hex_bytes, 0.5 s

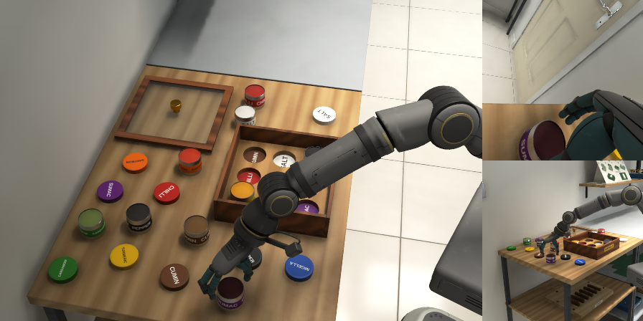R -28 1010 657, 0 100 0, -88 0 -47, 62, tips 13 1 105, 18 76 105, 4 76 105. Base. Camera 1887, 0 72 70, 100 1 0

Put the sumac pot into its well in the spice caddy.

8037FE86580080080072B8028608017FF798800801799801800800800
